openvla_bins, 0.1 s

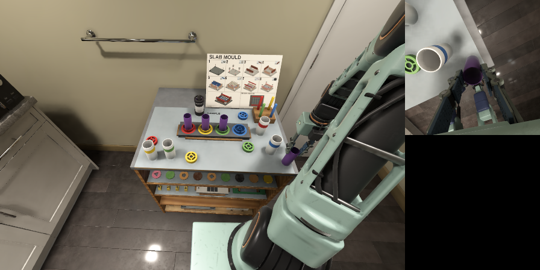R 387 63 684, 0 64 77, 97 20 -16, 38. Base. Camera 686, 0 -64 -77

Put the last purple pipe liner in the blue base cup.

128 120 117 128 128 128 68 128 128 128
